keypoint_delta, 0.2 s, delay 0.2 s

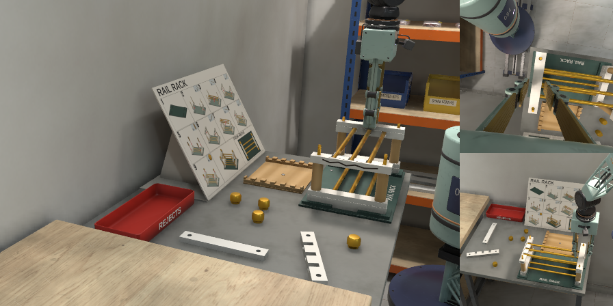R 402 355 1382, 0 100 0, -38 0 -92, 45. Base. Camera 1316, 1 32 95, 100 -3 0

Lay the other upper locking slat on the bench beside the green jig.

R500506500489500472511500528 B500500500
